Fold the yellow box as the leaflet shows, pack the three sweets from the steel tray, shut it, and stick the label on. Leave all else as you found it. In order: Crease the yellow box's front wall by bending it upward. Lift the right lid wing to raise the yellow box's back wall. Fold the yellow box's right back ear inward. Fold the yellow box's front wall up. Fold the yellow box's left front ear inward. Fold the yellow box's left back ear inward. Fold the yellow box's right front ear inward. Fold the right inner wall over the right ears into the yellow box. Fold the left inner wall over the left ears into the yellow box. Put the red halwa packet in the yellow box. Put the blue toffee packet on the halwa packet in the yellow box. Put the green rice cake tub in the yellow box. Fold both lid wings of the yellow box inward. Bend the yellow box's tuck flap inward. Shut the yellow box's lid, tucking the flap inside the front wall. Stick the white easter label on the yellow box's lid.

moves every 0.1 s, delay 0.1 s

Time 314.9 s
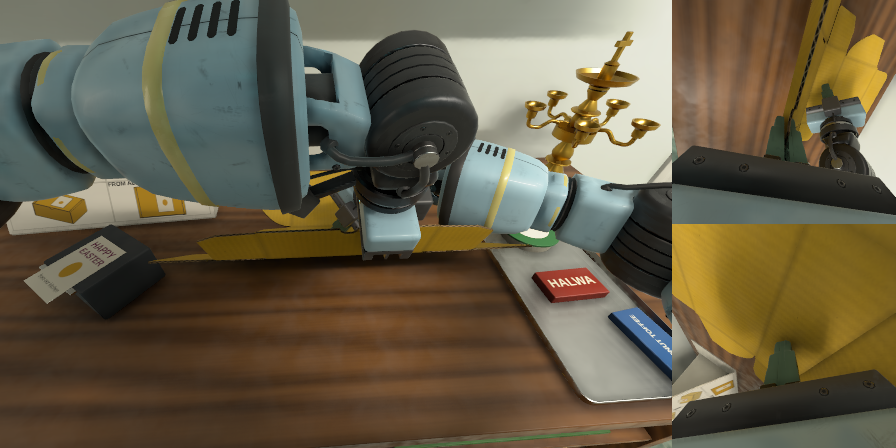C541 R499605362452584525555552435000e588553304 L513568321498595532495468595003e439519286 E492541

hold
hold
L501495499499500500500
hold
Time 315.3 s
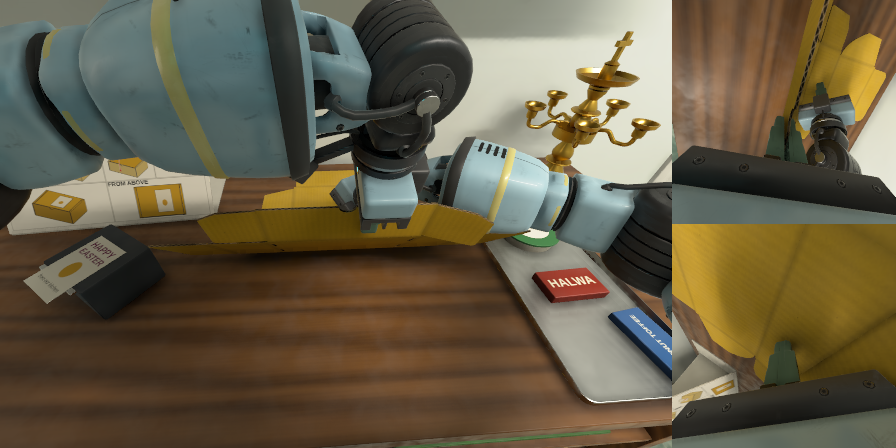C541 R499605362451584525555552435000e588553304 L512566324498595530495470595003e439519286 E492541

hold
L502505488503500500500
L503515477507500500500
L503520474508500500500e496497499
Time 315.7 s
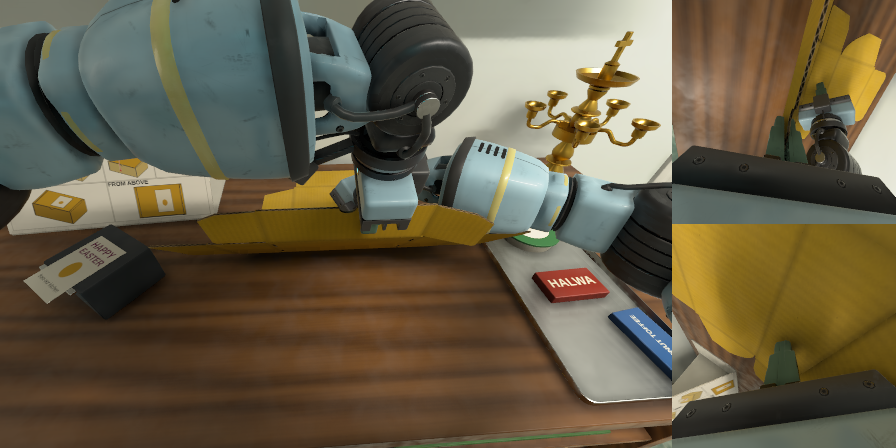C541 R499605362451584525555552435000e588553304 L512567322498595532495468595003e439519286 E492541

L503522475507500501500
L503524476508500501500
R500513499 L503526477509500501500
L503527479509500501500
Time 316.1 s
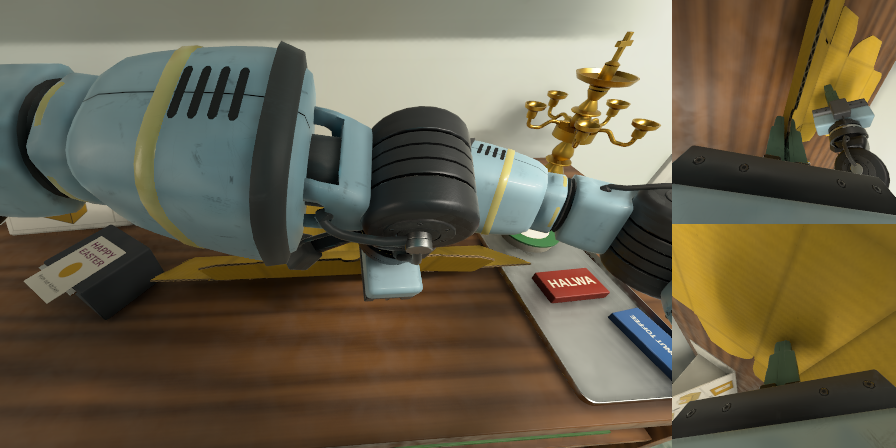C541 R499605362452584525556551435000e588554304 L513578313498589546495454589003e438520286 E492541

L503526481508501501532
L502517487
L500506496500500500500
hold
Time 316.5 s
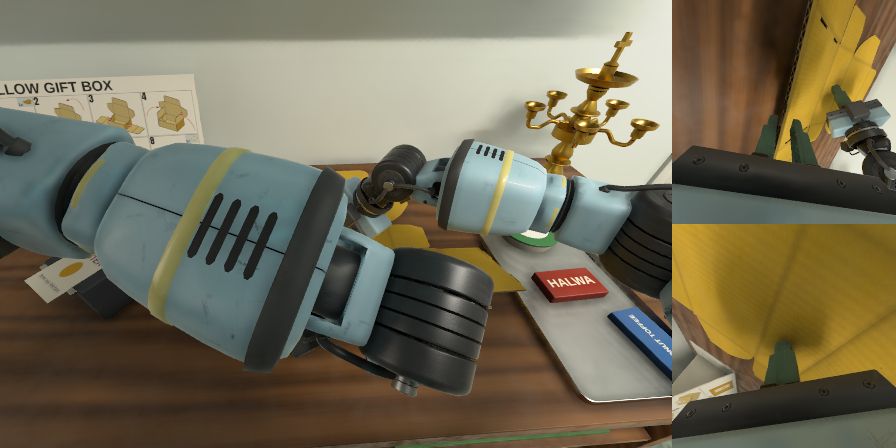C541 R499606362452584525556551435000e588554304 L514588307497582557496443582033e441522287 E492541

L500502499498500500500
L500501492495500500500
L501499485492500500500
L501497481492500500500
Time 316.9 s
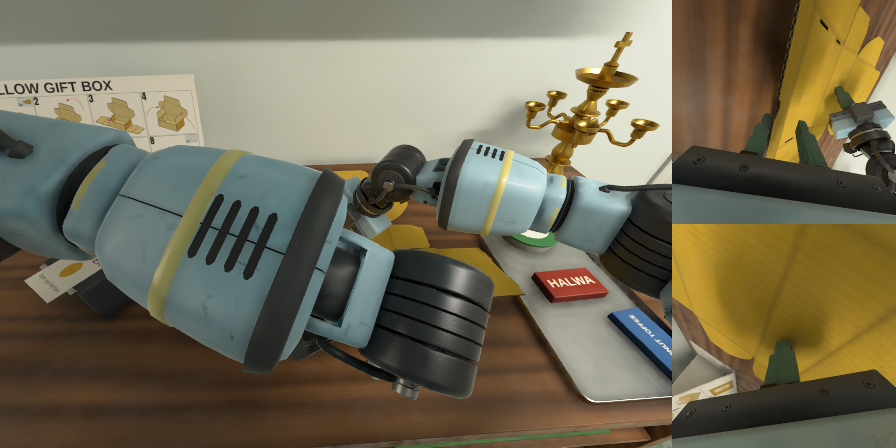C541 R499606362452584525556551435000e588554304 L514588304498585553496447585035e441523287 E492541

L501496482495500500500
L501490486
L501485489499499500500
L500490494
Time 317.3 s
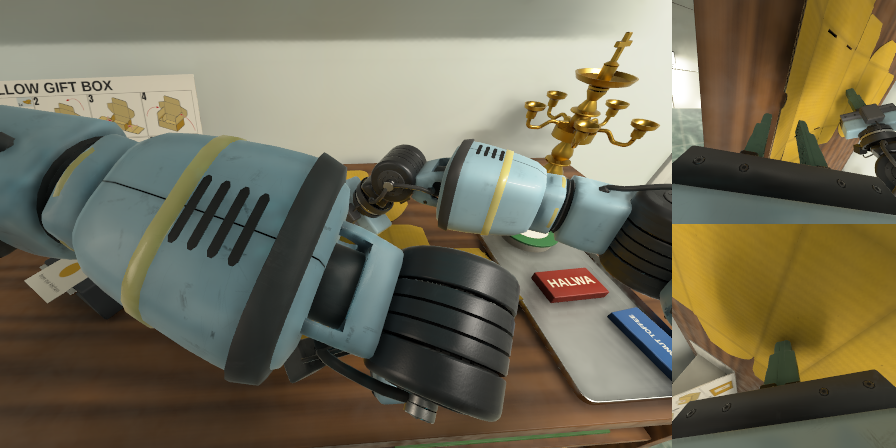C541 R499606362452584525556551435000e588554304 L514585297498588548496452588035e441521287 E492541

hold
L500500502
hold
hold
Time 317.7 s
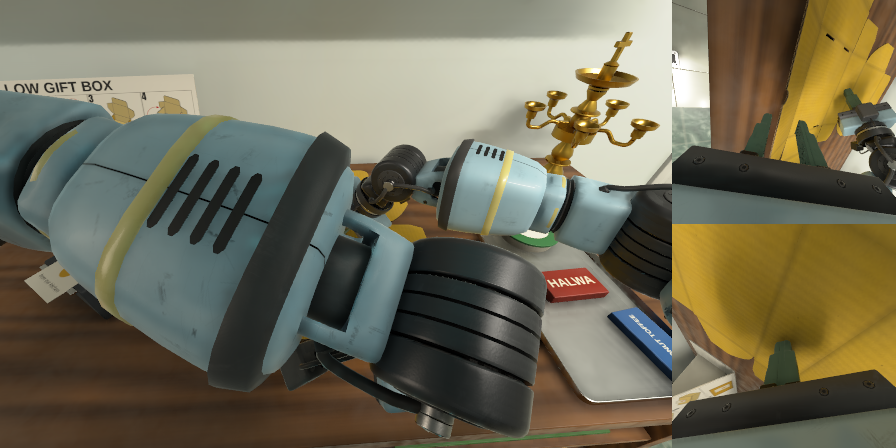C541 R499606362452584525556551435000e588554304 L514582295497588547495453588035e442520286 E492541

hold
L500501502
L500501503
hold
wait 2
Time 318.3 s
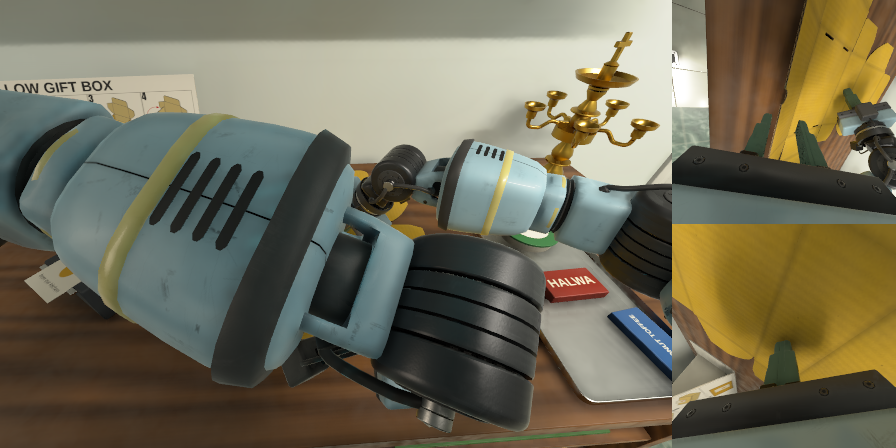C541 R499606362452584525556551435000e588554304 L514582296497588547495453588035e442520286 E492541

R501486500499500500500 L497488505501518510503
R504463503500501501500 L493478511502535519517
R515450511503503505500 L491483519503540523500e489482493
R530459518504504507500 L489496525503540525515e489488495
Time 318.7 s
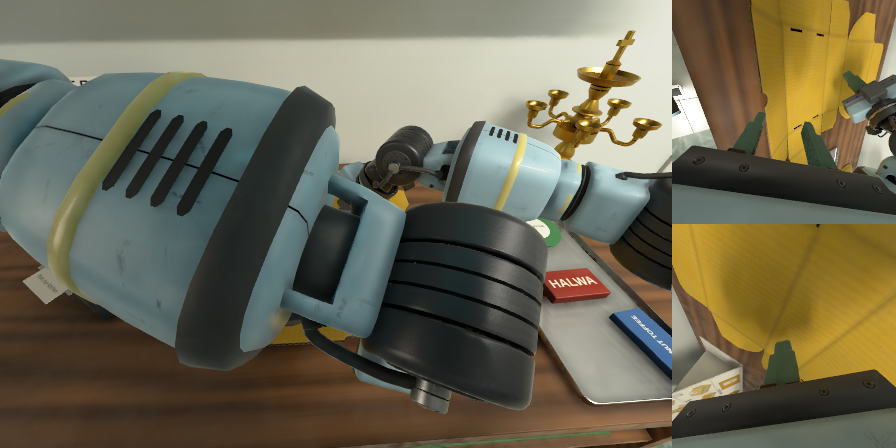C541 R502593364450582527553554434000e592549303 L512576300498586551541454579052e439514284 E492541

R541474526505504508500 L489506529503540526500
R547486530505504508500 L489511530503540526515
R549493531505504508500 L490516527502539527500
R550492531505504508500 L491522522502537526510
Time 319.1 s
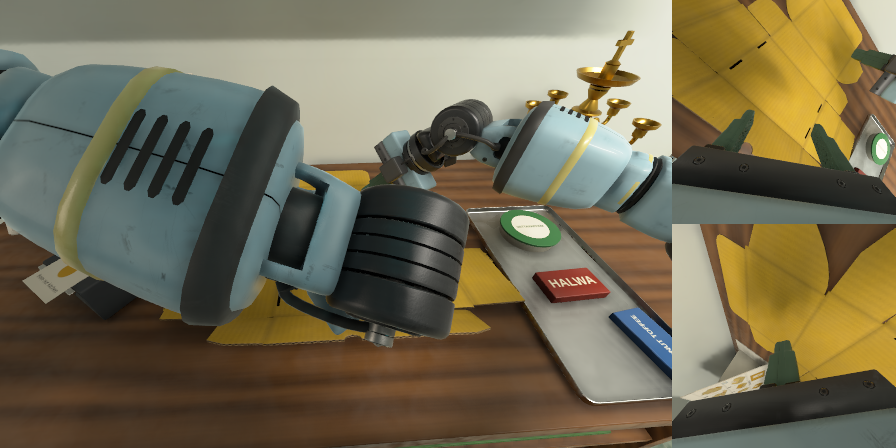C542 R522584376442573536542564436000e604550298 L507580312497582557590478537080e435513283 E492541

R551493531505504508500 L495533513502529521500
R549494531505504509500 L497541506503519514500
R548499532505504509500 L499537501505510508500
R544508532505504508500 L500527500508503503500e515511504
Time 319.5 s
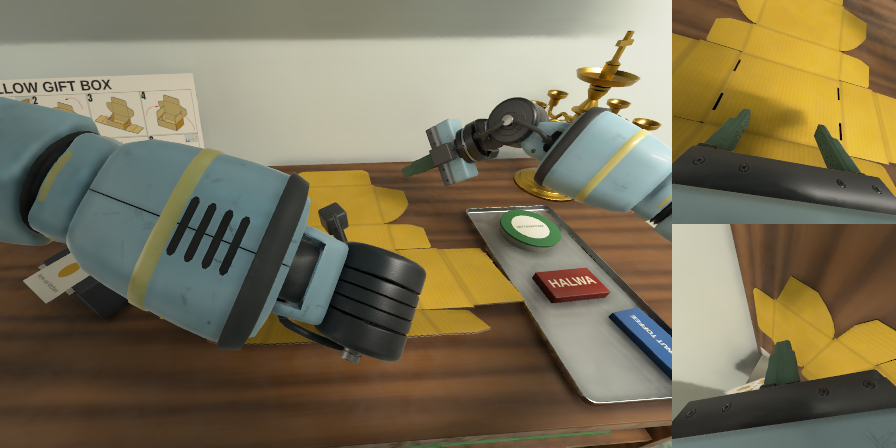C542 R544582389436562545529574439000e609555294 L506595316497578562600500506090e438519285 E492541

R527527526504503506500 L500521500510500501500
R510544520502502504500 L500521500510500500500
R500545514501501502500 L500522500510500500500
R497535509 L500519500509500501500
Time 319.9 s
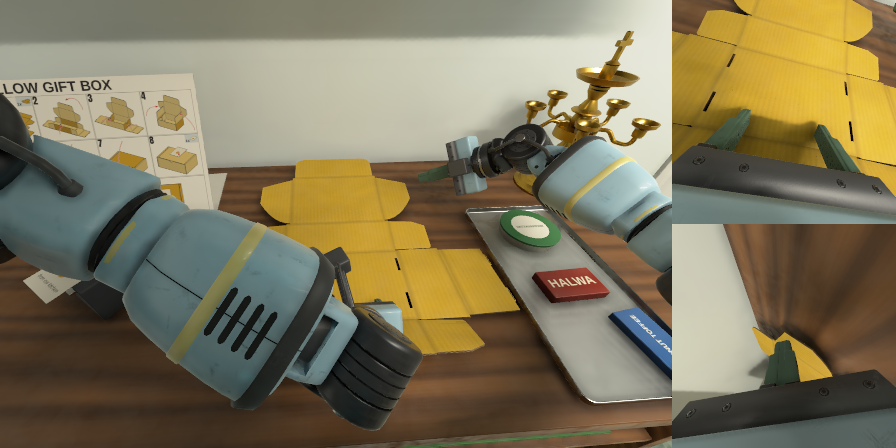C542 R551597399433556549522578441000e603564296 L506605316496568573600500505090e445524287 E492541

R498519504 L500511499506500501500
R499507501
hold
hold
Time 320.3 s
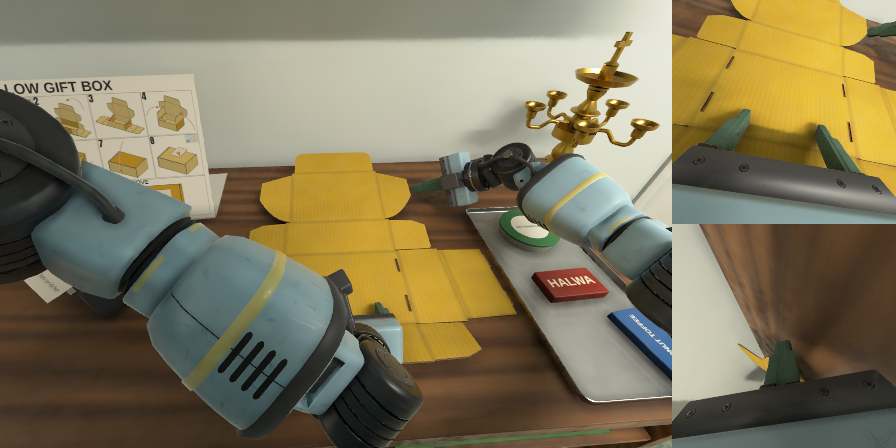C541 R550602400433556550521578441000e600566297 L506605317496562579600500505090e447526287 E492541

L499511499
hold
R500501502
hold
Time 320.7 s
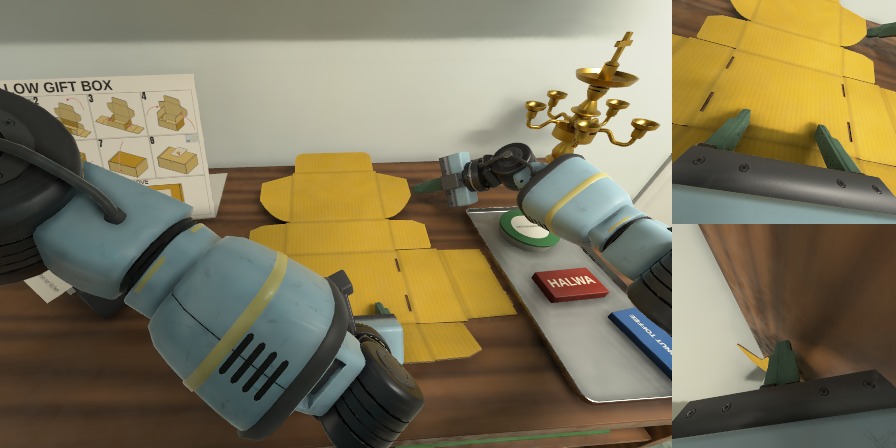C541 R550602400433556550522578441000e600566297 L506605317496562579600500505090e448526287 E492541

hold
hold
R494503501
R489505500
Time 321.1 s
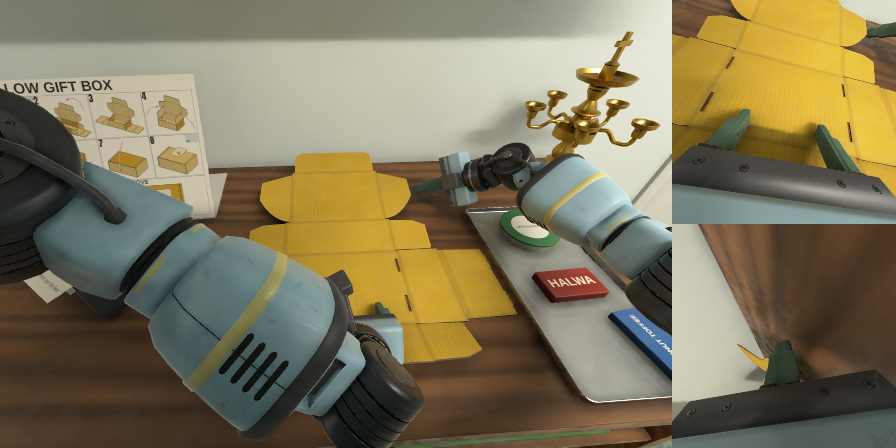C541 R550602400433556550521578441000e600566297 L506605316496562579600500505090e448526287 E492541

R486506499
R486504499501499501500
R482492498505495507500
R480477497509491514500
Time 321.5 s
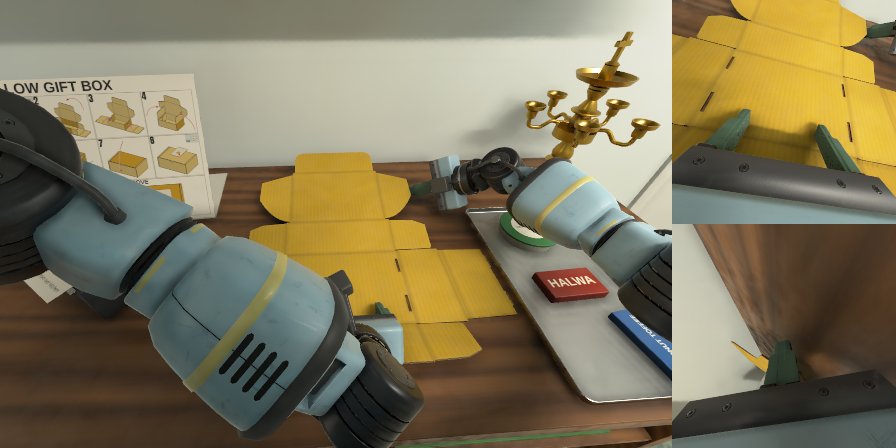C541 R544603399432554549521579443000e599568297 L506605316496562579600500505090e448526287 E492541

R481469491509488517500
R483467485508485516500
R487466478507481514500 L498511500496500500500
R490466471505478512500
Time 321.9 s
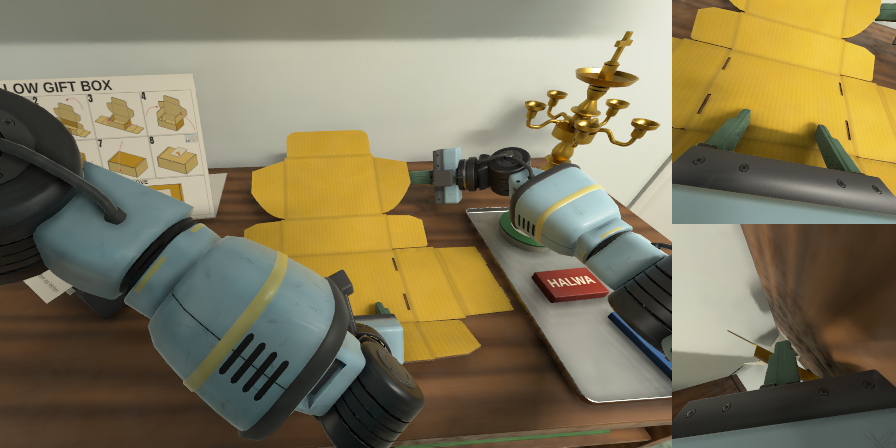C541 R537590394413530540511590457000e598572296 L506605316496562579600500505090e448526287 E492541

R492467462502476508500e504490502 L498511499
R495469455500476502500
R498475450500478497500
R498483447500480494500
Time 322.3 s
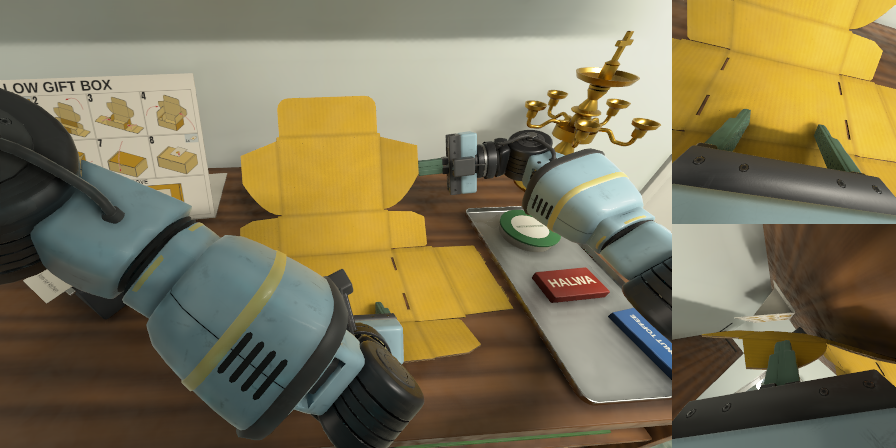C541 R536575377403521510516592464000e600569296 L506605316496562579600500505090e447526287 E492541

R497493445500483490500
R499500446500487487500
R499510450501493482500
R498517456502498477500
